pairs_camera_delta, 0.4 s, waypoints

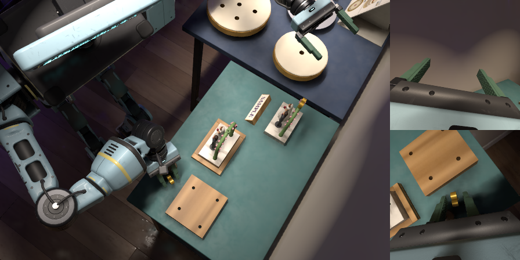R -81 158 1177, 25 71 66, -83 51 -24, 37. L 379 -236 985, 57 79 -25, -81 58 0, 110. Base. Camera 1181, 4 -37 -93

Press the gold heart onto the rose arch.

R: position x=+0 y=+0 z=+0 grip=-37 | L: position x=+0 y=+0 z=+0 rotation rx=-0.1 ry=+0.0 rz=+0.1 | base forward=+0 left=+0 turn_left=+0.0
